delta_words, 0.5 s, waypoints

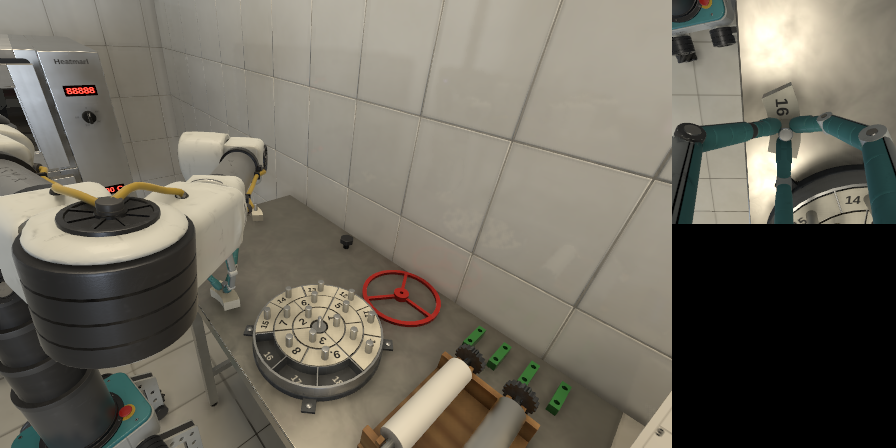R -209 488 533, 0 100 1, 98 0 20, 9, tips 0 -9 199, 10 7 199, -9 5 199. Base. Camera 543, 4 51 86, 100 -7 0

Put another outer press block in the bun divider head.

R right 19 up 68 near 22 cw 32 close 9t500509497i485491494m515493494 B500500500
